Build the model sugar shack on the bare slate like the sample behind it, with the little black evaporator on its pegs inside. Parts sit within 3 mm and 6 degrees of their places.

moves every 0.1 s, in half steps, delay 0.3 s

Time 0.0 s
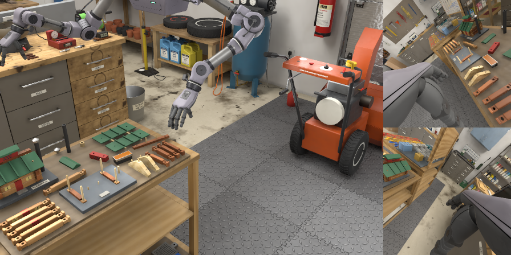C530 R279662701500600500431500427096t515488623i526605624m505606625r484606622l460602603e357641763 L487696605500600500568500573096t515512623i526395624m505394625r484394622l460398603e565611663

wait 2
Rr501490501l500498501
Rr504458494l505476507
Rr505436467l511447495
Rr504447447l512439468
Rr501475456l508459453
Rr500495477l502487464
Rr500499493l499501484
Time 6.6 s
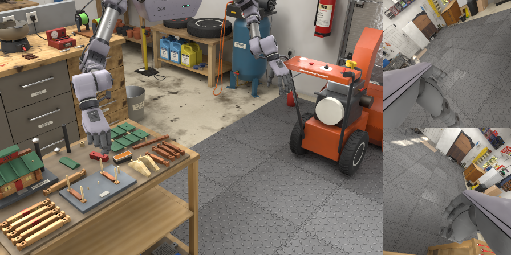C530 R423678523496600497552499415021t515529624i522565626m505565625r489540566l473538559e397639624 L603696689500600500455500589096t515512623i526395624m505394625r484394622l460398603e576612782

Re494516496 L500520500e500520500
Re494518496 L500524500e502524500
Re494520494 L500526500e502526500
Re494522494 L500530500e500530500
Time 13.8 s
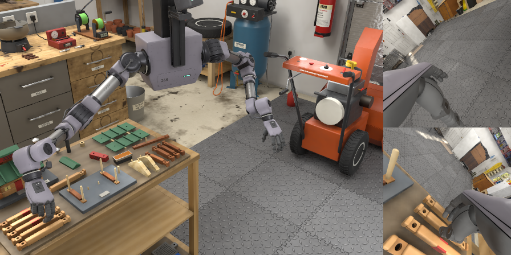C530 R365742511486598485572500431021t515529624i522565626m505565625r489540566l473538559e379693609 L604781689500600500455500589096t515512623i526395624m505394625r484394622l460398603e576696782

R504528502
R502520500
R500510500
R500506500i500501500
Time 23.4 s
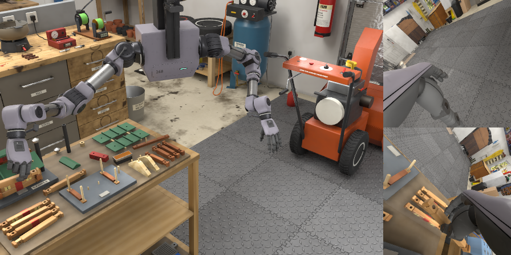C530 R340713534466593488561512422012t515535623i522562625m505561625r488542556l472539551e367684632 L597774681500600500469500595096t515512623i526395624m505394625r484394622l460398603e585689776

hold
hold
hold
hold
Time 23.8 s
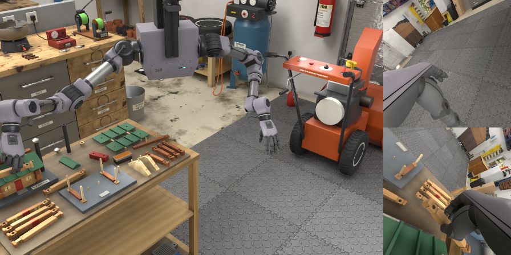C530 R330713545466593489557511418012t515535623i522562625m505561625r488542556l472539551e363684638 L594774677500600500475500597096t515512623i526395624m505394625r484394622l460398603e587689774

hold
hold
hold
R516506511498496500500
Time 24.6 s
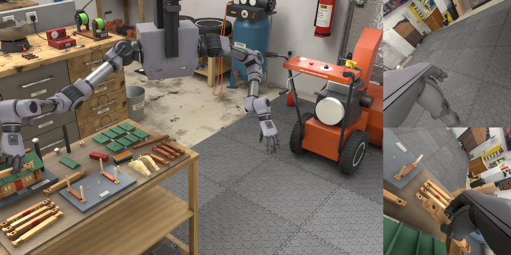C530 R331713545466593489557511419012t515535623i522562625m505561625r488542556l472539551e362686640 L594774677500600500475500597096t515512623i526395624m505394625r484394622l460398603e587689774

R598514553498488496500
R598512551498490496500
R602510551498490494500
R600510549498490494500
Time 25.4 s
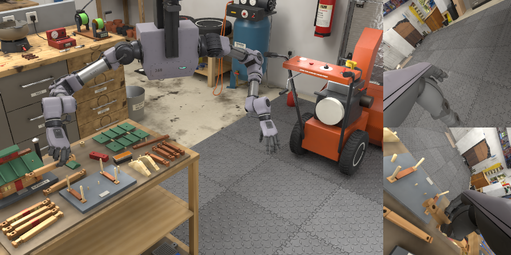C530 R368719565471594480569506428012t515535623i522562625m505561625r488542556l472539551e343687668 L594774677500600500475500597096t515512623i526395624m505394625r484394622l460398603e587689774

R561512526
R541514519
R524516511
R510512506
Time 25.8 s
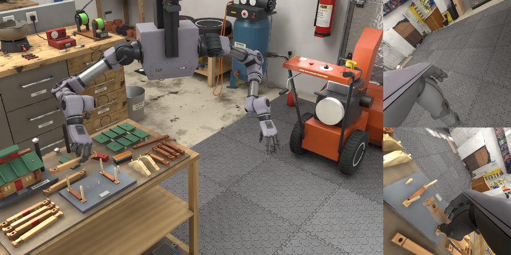C530 R384721573473594478572504431012t516535624i522562625m505560625r488543556l472540551e346694671 L594774677500600500474500597096t515512623i526395624m505394625r484394622l460398603e587689774

R504508502t503535483
hold
hold
hold
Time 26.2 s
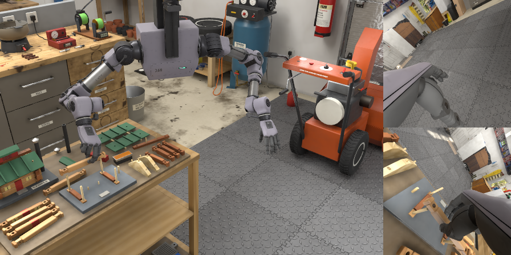C530 R392725577473594477573504432012t517535624i522562625m505560625r488543555l472540551e352703672 L594774677500600500474500597096t515512623i526395624m505394625r484394622l460398603e587689774

hold
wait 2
R500500500500496500500
R500502498502494502500
R498502498502494504500
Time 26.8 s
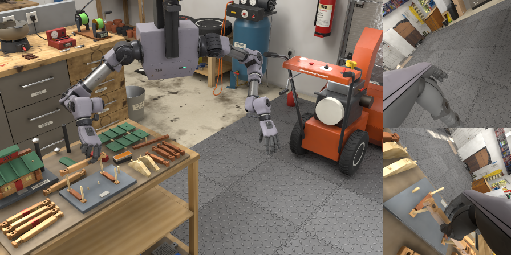C530 R393725577473594478573504432012t516535624i522562625m505560625r488543555l472540551e352704672 L594774677500600500475500597096t515512623i526395624m505394625r484394622l460398603e587689774

R500502498502494502500
R500502500502494502500
R500502500500494502500
R500504500500496502500
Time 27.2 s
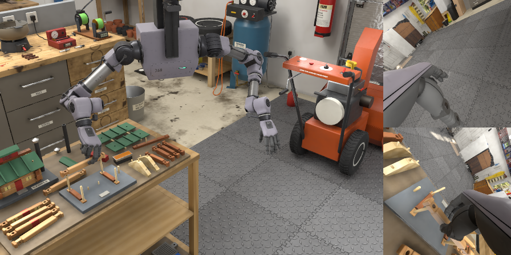C530 R392725577473594478575506434012t516535624i522562625m505560625r488543555l472540551e353704671 L594774677500600500475500597096t515512623i526395624m505394625r484394622l460398603e587689774

R500508500
R500510500
R500510500
R500508500
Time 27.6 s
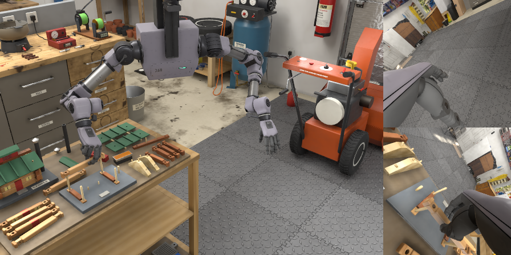C530 R392726577473593477577507437012t516535624i522562625m505560625r488543555l472540551e353704671 L594774677500600500475500597096t515512623i526395624m505394625r484394622l460398603e587689774

R502506498
R500504498
R500504500
hold
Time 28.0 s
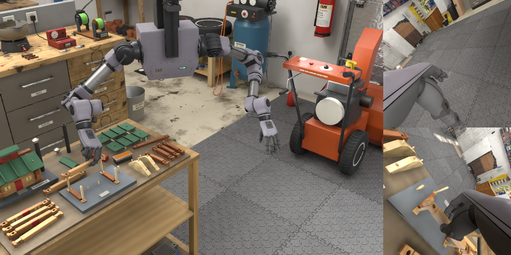C530 R392728577473593477577507437012t516535624i522562625m505560625r488543555l472540551e354706671 L594774677500600500475500597096t515512623i526395624m505394625r484394622l460398603e587689774

hold
hold
R500514500t503532485i498481492m500484492
R500528500t502529487i499483493m500485493
R500538500t501526489i499484494m500487494
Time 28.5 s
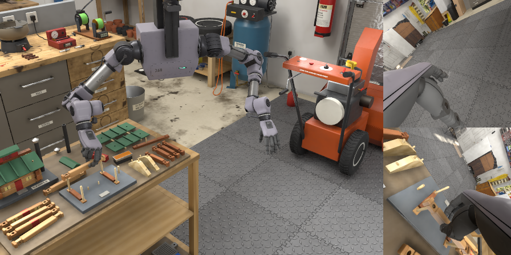C530 R392729577473593477577508437012t516534624i522562625m505560625r488543555l472540551e355706671 L594774677500600500475500597096t515512623i526395624m505394625r484394622l460398603e587689774

R500540500t501524490i499485494
R500542500t502523491i499486495m500488494
R500540502t501522492i499487495
R500532502
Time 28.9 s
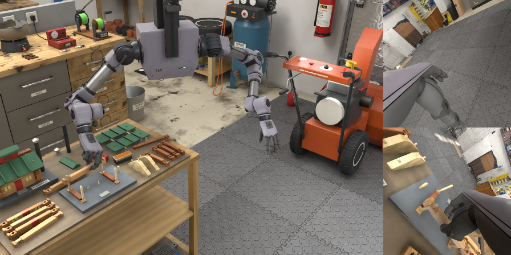C530 R392733577473593477577508437012t515534624i522562625m505561625r488543555l472540551e357710673 L594774677500600500475500597096t515512623i526395624m505394625r484394622l460398603e587689774

R500524504m500489495
R500516504
R498512502t501517494i499490497m500491496
R500508502t500506498i500496499m500497499
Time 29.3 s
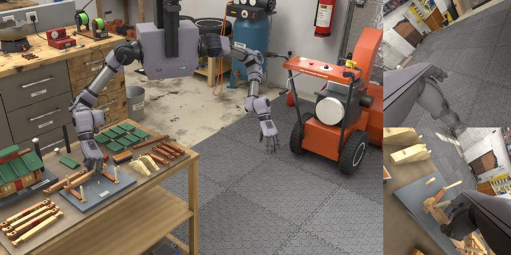C530 R393741577473594477577507437012t515534624i522562625m505561625r488543555l472540551e361714675 L594774677500600500475500597096t515512623i526395624m505394625r484394622l460398603e587689774

Rt500499500i500500499m500501500
Ri500501500
Rt500499500m500501500
Rt500499500i500501500
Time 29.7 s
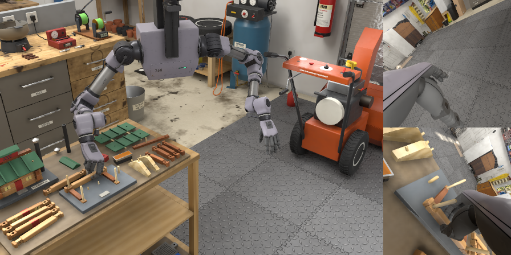C530 R393744577473593477577507437013t515533624i522562625m505561625r488543555l472540551e362716676 L594774677500600500475500597096t515512623i526395624m505394625r484394622l460398603e587689774

Rt500497500i500502500m500503500
R498500500t500497500i500503500m500504500
hold
Rt500498500m500501500r500498504l500499503
R500496500r500497506l500499504
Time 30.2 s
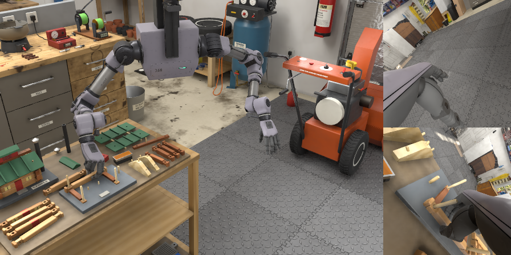C530 R393745577473593477577508437019t515530624i522565625m505564625r488543555l472540551e362716676 L594774677500600500475500597096t515512623i526395624m505394625r484394622l460398603e587689774

R500480500i500499500r500498507l500499504
R500460500t500499500r500499506l500499504
R500444498m500501500r500500505l500499504
R500434498l500499503
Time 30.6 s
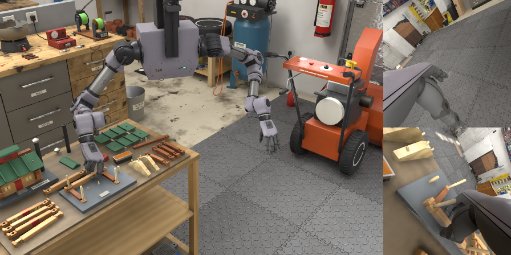C530 R393744577473593477577508437023t515528624i522567625m505566625r489541560l472539554e362715676 L594774677500600500475500597096t515512623i526395624m505394625r484394622l460398603e587689774

R500430500l500499502
R500430500
R500442500
R500452500
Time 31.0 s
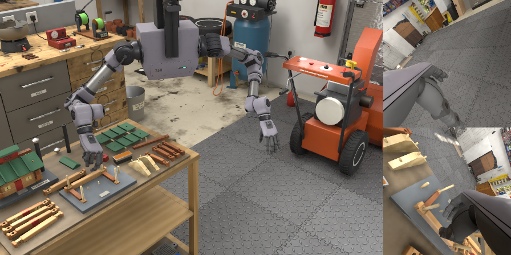C530 R393732577472593477577507437024t515527624i522566625m505567625r489540566l473538559e357709673 L594774677500600500475500597096t515512623i526395624m505394625r484394622l460398603e587689774

R500474500
hold
hold
hold
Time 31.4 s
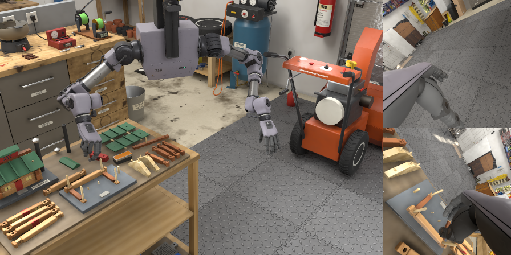C530 R392720577472593477577508437024t515527624i522566625m505567625r489541566l473538559e351700670 L594774677500600500475500597096t515512623i526395624m505394625r484394622l460398603e587689774

R500500500 B501500501
B506498511
B514495529
B523492545
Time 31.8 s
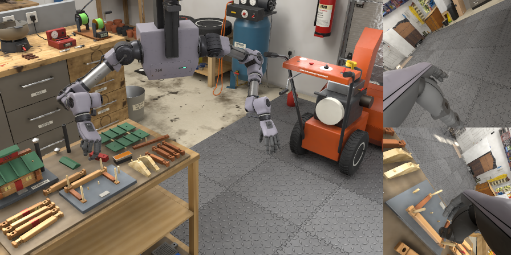C530 R393720577473593477577508437024t515527624i522566625m505567625r489541566l473538559e350700669 L594774677500600500475500597096t515512623i526395624m505394625r484394622l460398603e587689774

B527491552
B525492548
B517495535
B507499515
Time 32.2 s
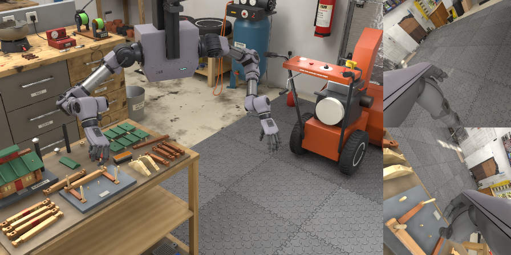C530 R403720567474593476582508443024t515527624i522566625m505567625r489541566l473538559e354700655 L597774682500600500468500595096t515512623i526395624m505394625r484394622l460398603e582689777

hold
hold
hold
hold
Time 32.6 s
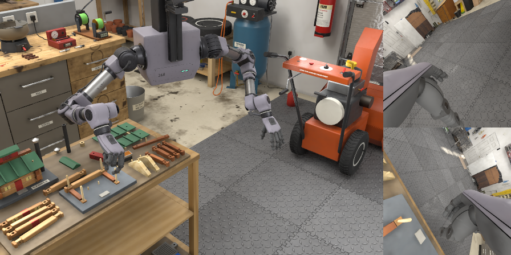C530 R420720552477593473587508452024t515527624i522566625m505567625r489541566l473538559e362700635 L601774686500600500458500591096t515512623i526395624m505394625r484394622l460398603e576689781

hold
hold
hold
hold
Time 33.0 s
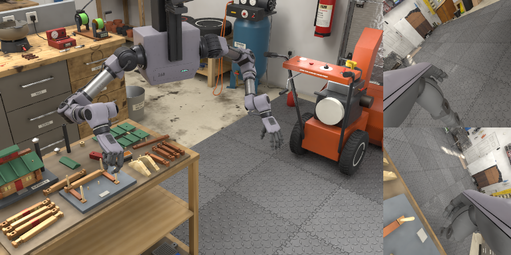C530 R419720553477593473587508451024t515527624i522566625m505567625r489541566l473538559e361700637 L600774686500600500458500591096t515512623i526395624m505394625r484394622l460398603e576689781

R498500498t500499500i500501500
R482504491500500502500t500496500i500505500m500504500
R461508479502502504500t500492500i501508500m500507500
R437516464502504510500t500490500i501510500m500510500
R421522454504506514500t500489500i501511500m500511500
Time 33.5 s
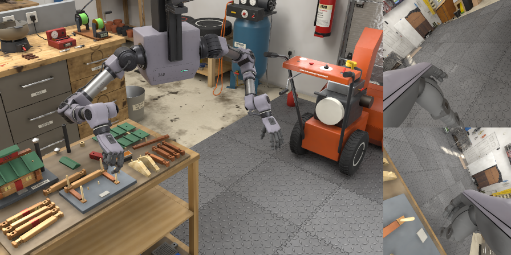C530 R419720553477593473587507451024t515527624i522566625m505567625r489541566l473538559e361699636 L600774687500600500458500591096t515512623i526395624m505394625r484394622l460398603e576689781

R414526449505506518500t500489500i501511500m500511500
R416526445505508520500
R418528443507508520500
R418528443507508518500
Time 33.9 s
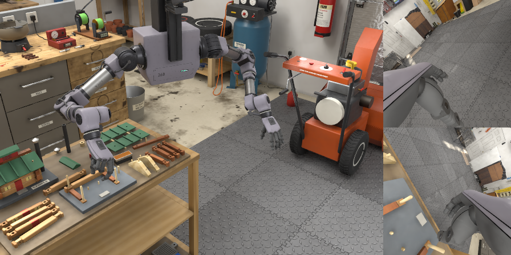C530 R406723546470592476585514449044t515517624i523577625m505577625r489541566l473538559e359695635 L600774687500600500458500591096t515512623i526395624m505394625r484394622l460398603e576689781

R416526443505506516500
R414524443505506516500
R416520445502504514500
R418518447502502510500
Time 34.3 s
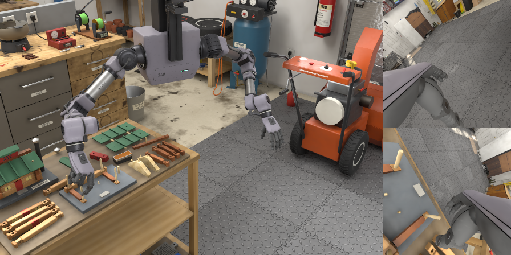C530 R388729535458589482580527446059t515510624i524584625m505584625r489541566l473538559e368700629 L600774687500600500458500591096t515512623i526395624m505394625r484394622l460398603e576689781

R424518452500502508500
R439516460500502506500
R455516471
R473516483
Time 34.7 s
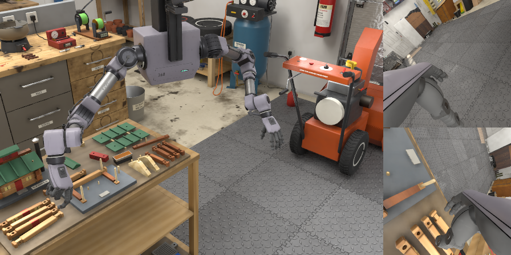C530 R372733524450586486576535445059t515510624i524584625m505584625r489541566l473538559e377699619 L600774687500600500458500591096t515512623i526395624m505394625r484394622l460398603e576689781

R490512492
R496506498
R500502498
hold
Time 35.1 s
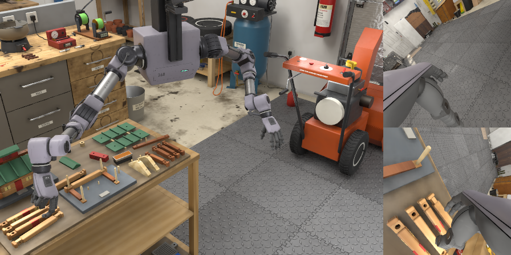C530 R359737517448584487574537444059t515510624i524584625m505584625r489541566l473538559e383694612 L600774686500600500458500591096t515512623i526395624m505394625r484394622l460398603e576689781

hold
hold
R500506502
R498514502
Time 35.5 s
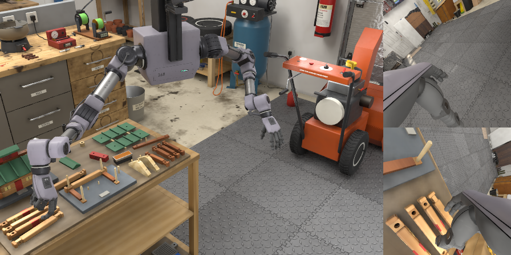C530 R359738517447584487574537444059t515510624i524584625m505584625r489541566l473538559e384694611 L600774687500600500458500591096t515512623i526395624m505394625r484394622l460398603e576689781

R498516502
R500514502
R500512502
R500512500
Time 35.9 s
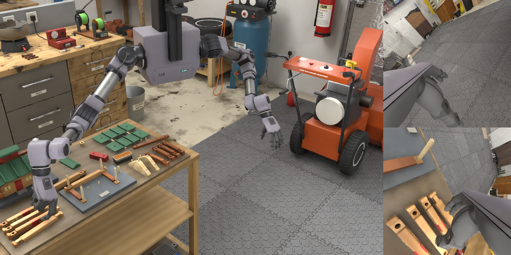C530 R358740517447584487574538444059t515510624i524584625m505584625r489541566l473538559e384695612 L600774687500600500458500591096t515512623i526395624m505394625r484394622l460398603e576689781

R504508498
R506506498
R508504496
R512504494i500504501
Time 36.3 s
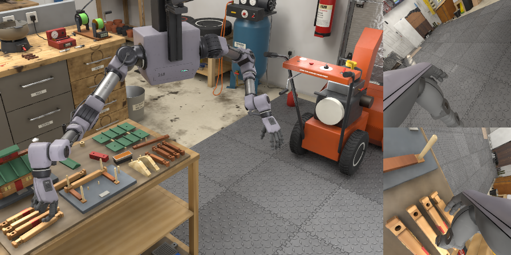C530 R359741517448584486574537444058t515510624i524582625m505584625r489541566l473538559e384695612 L600774687500600500458500591096t515512623i526395624m505394625r484394622l460398603e576689781

R514504492i501506501
R514504492i501507501
R510500496i501508500
R508496498i501510500
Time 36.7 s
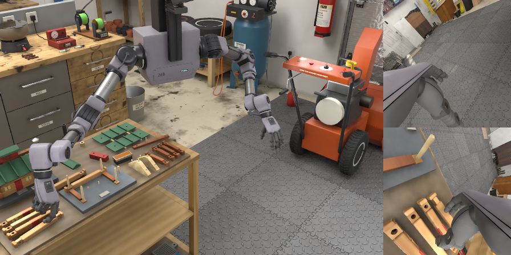C530 R360742516448584486574537444057t515510624i523580625m505584625r489541566l473538559e386695611 L600774687500600500458500591096t515512623i526395624m505394625r484394622l460398603e576689781

R506494498
R508492496i501506500
R510492494i500498500
R510496494i500496500
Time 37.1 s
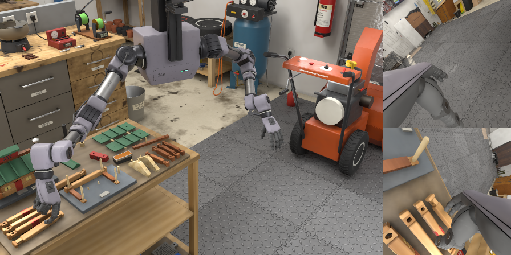C530 R362741514448584487574537444061t515510624i524587626m505584625r489541566l473538559e388695609 L600774687500600500458500591096t515512623i526395624m505394625r484394622l460398603e576689781

R506500496i500495500
hold
hold
hold
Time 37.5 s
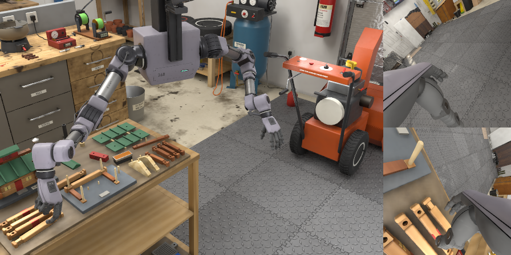C530 R364740513447584487574537444061t515509624i524586626m505584625r489541566l473538559e390694608 L600774687500600500458500591096t515512623i526395624m505394625r484394622l460398603e576689781

R490502506
R480506515
R480508515
R490510506
R500508500
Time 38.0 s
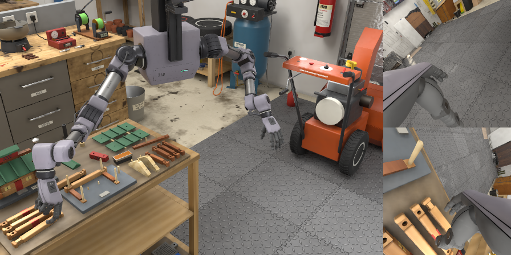C530 R363740513447584487574537444060t515509624i524585626m505584625r489541566l473538559e389694608 L600774687500600500458500591096t515512623i526395624m505394625r484394622l460398603e576689781

R502508500
R502508500
R506506498i500503500
R508506496i500504500
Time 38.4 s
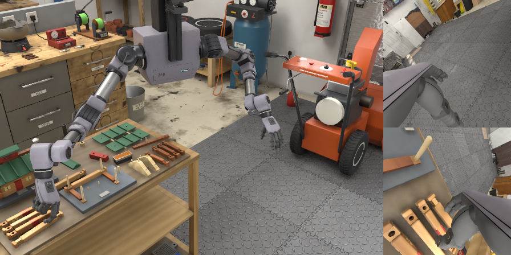C530 R361741515448584486574537444059t515509624i524582625m505584625r489541566l473538559e387695610 L600774687500600500458500591096t515512623i526395624m505394625r484394622l460398603e576689781

R510506494i501505500
R512506494i501507500
R512508494i501508500
R510508496i501507500
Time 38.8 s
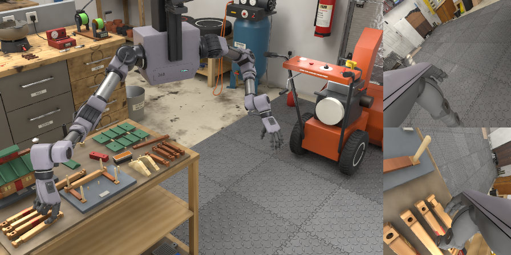C530 R362742514448584487574537444058t515509624i523580625m505584625r489541566l473538559e388695609 L600774687500600500458500591096t515512623i526395624m505394625r484394622l460398603e576689781

R508506496i500502500
R506504494i500498500
R508504494i500497500
R508504496i500497500
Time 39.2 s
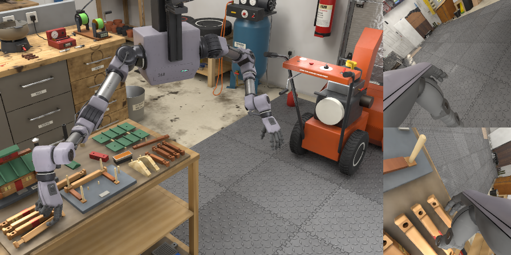C530 R364742513448584487574537444061t515510624i524587625m505584625r489541566l473538559e391694608 L600774686500600500458500591096t515512623i526395624m505394625r484394622l460398603e576689781

R506502496
R508498494
R508494492
R510488494
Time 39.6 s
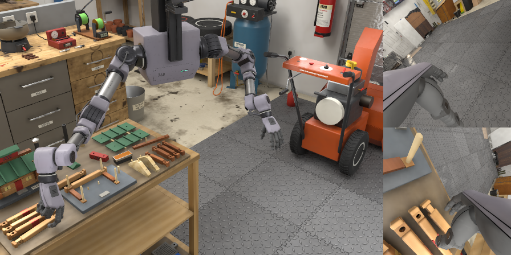C530 R365743512447584487574537444060t515509624i524586625m505584625r489541566l473538559e393693607 L600774687500600500458500591096t515512623i526395624m505394625r484394622l460398603e576689781

R508482496
R504476498
R498472500
R496480500
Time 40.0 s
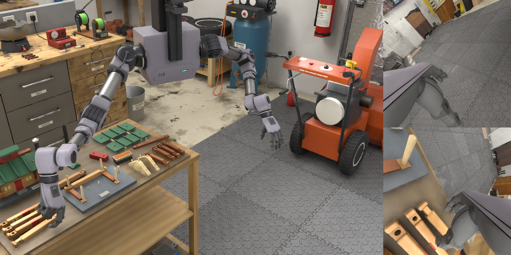C530 R367743511447584487574537444060t515509624i524585625m505584625r489541566l473538559e394692605 L600774687500600500458500591096t515512623i526395624m505394625r484394622l460398603e576689781

hold
hold
hold
R488504510500498500500
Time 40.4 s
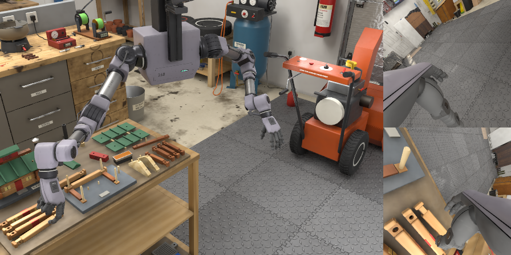C530 R367737510447584487574537444060t515509624i524585625m505584625r489541566l473538559e394691605 L600774687500600500458500591096t515512623i526395624m505394625r484394622l460398603e576689781

R477508519
R469510523
R473512521
R480514515
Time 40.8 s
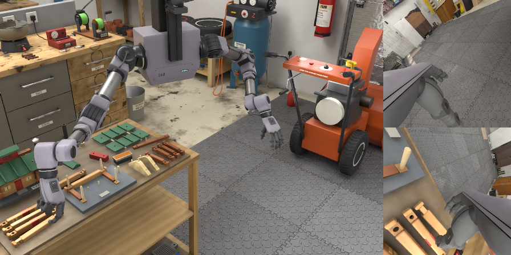C530 R366738511448584486574537444060t515509624i524585625m505584625r489541566l473538559e392692606 L600774686500600500458500591096t515512623i526395624m505394625r484394622l460398603e576689781

R490514508
R496512502
R498510500
R502510498
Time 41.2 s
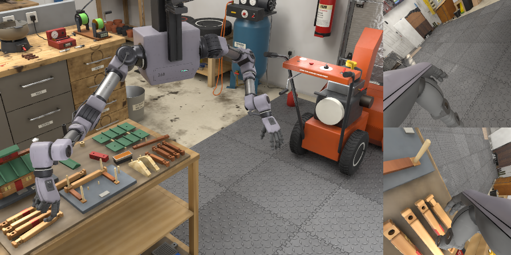C530 R361740515447584486574538445060t515509624i524585625m505584625r489541566l473538559e386695610 L600774687500600500458500591096t515512623i526395624m505394625r484394622l460398603e576689781

R504508498
R506508498
R508508498i500504501
R510508496i501506501
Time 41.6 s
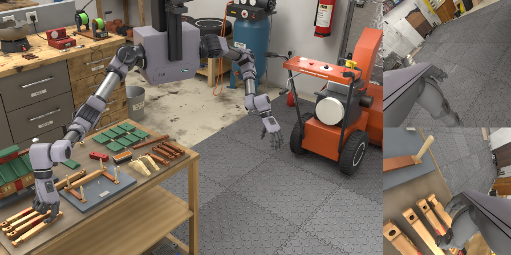C530 R361741515448584486575537445059t515509624i524582625m505584625r489541566l473538559e386695610 L600774687500600500458500591096t515512623i526395624m505394625r484394622l460398603e576689781

R510510496
R510510496i501509500
R508512498i501511500
R506512500i501509500
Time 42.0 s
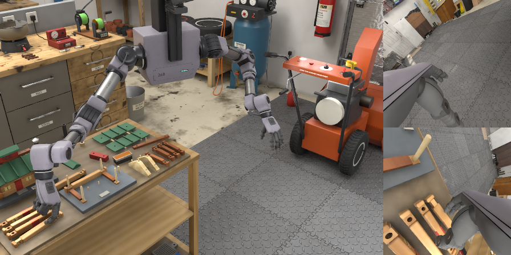C530 R362742514448584486575537445057t515509624i523579625m505584625r489541566l473538559e388694609 L600774687500600500458500591096t515512623i526395624m505394625r484394622l460398603e576689781

R508506496i500501500
R510504492i500497500
R510502492i500495500
R510498494
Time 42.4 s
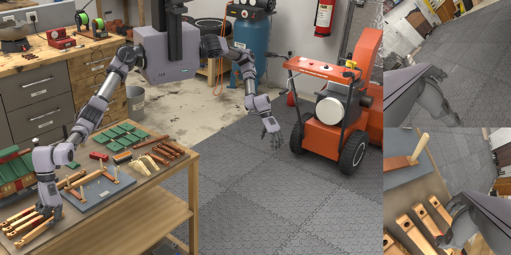C530 R363743513448584486575537445062t515510624i524589625m505584625r489541566l473538559e390694608 L600774687500600500458500591096t515512623i526395624m505394625r484394622l460398603e576689781

R510494494
R510488494
R508480494
R504470496
